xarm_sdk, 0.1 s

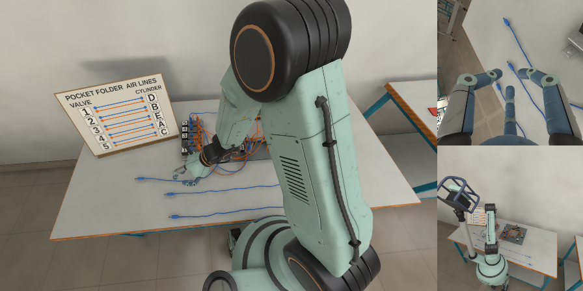R 273 330 915, -9 69 -72, 20 -70 -69, 32, tips 0 -24 146, 21 12 147, -21 12 147. Base. Head -5 60. Camera 35 204 1551, 50 -4 -87, -9 -100 0
arm.set_servo_cartesian([273.1, 330.2, 915.4, -136.4, -3.9, 11.9])
arm.set_gripper_position(193)
arm.move_thumb(0.0, -24.2, 146.4)
arm.move_index(20.9, 11.9, 146.8)
arm.move_middle(-20.9, 11.8, 146.8)
base.move(0.0, 0.0, 0.0)
head.move(-5.0, 59.9)

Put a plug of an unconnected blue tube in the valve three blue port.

arm.set_servo_cartesian([247.3, 359.9, 875.6, -135.1, -0.6, 3.4])
arm.set_gripper_position(195)
arm.move_thumb(0.0, -24.9, 146.5)
arm.move_index(21.5, 12.2, 146.8)
arm.move_middle(-21.7, 12.3, 146.3)
base.move(0.0, 0.2, 0.0)
